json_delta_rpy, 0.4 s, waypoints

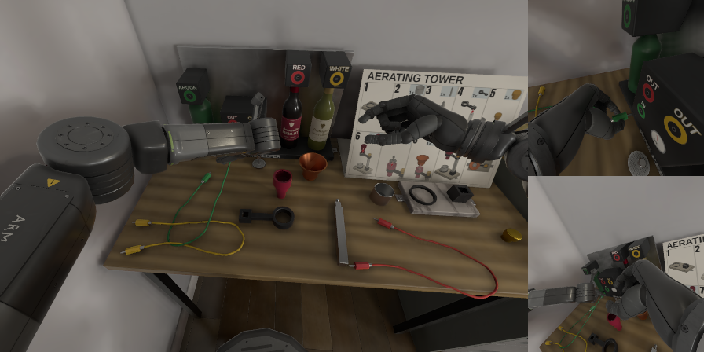R 424 -248 1109, 19 89 -41, 96 -9 26, 17, tips 15 24 124, 15 69 125, 6 44 74, -10 40 66, -22 39 59. L 635 23 897, 56 -10 -82, -17 -98 0, 4, tips 17 -33 124, 16 -59 125, 6 -45 62, -10 -43 56, -22 -42 51. Base. Head -7 44. Camera 107 -12 1349, 67 -8 -74, -12 -99 1

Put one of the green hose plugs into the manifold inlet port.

{"right": {"position": {"x": 0.3, "y": 0.1, "z": -0.2}, "thumb": {"thumb_x": 0.0, "thumb_y": -0.2, "thumb_z": 0.0}, "index": {"index_x": -0.2, "index_y": 0.3, "index_z": 0.0}, "middle": {"middle_x": -0.1, "middle_y": -0.2, "middle_z": 0.6}, "ring": {"ring_x": 0.0, "ring_y": 0.1, "ring_z": 0.7}, "little": {"little_x": 0.2, "little_y": 0.0, "little_z": 0.1}}, "left": {"position": {"x": 2.3, "y": 0.0, "z": 1.1}, "rotation": {"roll": 0.0, "pitch": -0.1, "yaw": 0.1}, "grip": 0.00, "thumb": {"thumb_x": 0.9, "thumb_y": -7.2, "thumb_z": -2.1}, "index": {"index_x": 1.0, "index_y": 8.0, "index_z": -2.0}, "middle": {"middle_x": 0.0, "middle_y": 0.0, "middle_z": 1.0}, "ring": {"ring_x": 0.0, "ring_y": 0.0, "ring_z": -0.9}, "little": {"little_x": 0.5, "little_y": 0.3, "little_z": 0.3}}, "base": {"forward": 0.1, "left": -0.1, "turn_left": 0.0}}
